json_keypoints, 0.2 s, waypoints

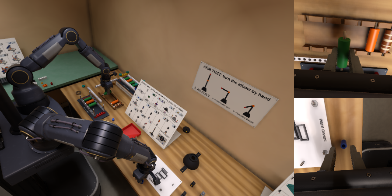R 360 -513 55, 0 0 -100, -100 -3 0, 30. L 550 191 81, 1 0 -100, 3 -100 0, 22. Base. Camera 84 -747 930, 53 54 -65, 76 -64 10
{"right": {"points": [360.8, -513.2, 175.0, 385.4, -512.3, 54.9, 335.4, -514.0, 55.1]}, "left": {"points": [549.0, 191.4, 200.8, 550.4, 170.1, 80.8, 549.0, 212.6, 80.8]}, "base": [0.0, 0.0, 0.000]}

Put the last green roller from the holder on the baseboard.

{"right": {"points": [360.8, -513.2, 175.0, 385.5, -512.3, 55.0, 335.4, -514.0, 55.1]}, "left": {"points": [507.7, 175.3, 211.9, 508.2, 165.1, 92.0, 507.5, 185.5, 91.9]}}
